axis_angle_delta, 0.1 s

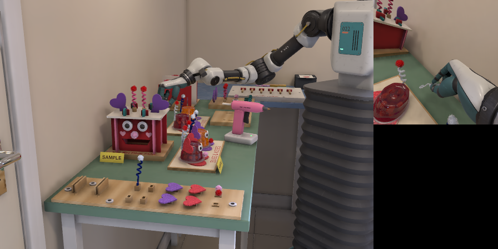R 525 -499 80, 39 4 -92, 87 -33 36, 0, tips 14 37 124, 16 54 126, 6 44 66, -10 42 58, -22 41 52. Base. Camera 1346 811 434, -56 -78 -27, -81 58 0

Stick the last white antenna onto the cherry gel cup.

position: 0.5 -0.9 -1.0; rotation: 0.88 0.19 -0.44 9.1; thumb: 0.1 0.7 -0.2; index: 0.1 -0.6 -0.2; middle: 0.0 -0.1 -0.1; ring: 0.0 0.0 0.0; little: 0.1 0.0 -0.1
base: 0.0 0.0 0.0
